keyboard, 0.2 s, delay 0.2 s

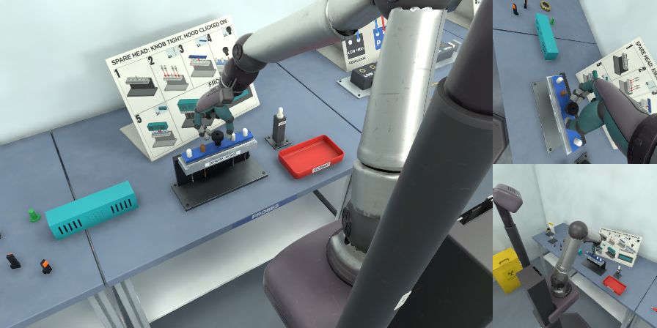R -65 624 722, 16 99 -5, -95 16 28, 39, tips 15 20 124, 24 74 125, 6 73 125, -10 40 66, -22 39 59. Base. Camera 1657, 1 71 70, 100 -1 0

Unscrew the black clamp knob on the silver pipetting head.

> e16 x1
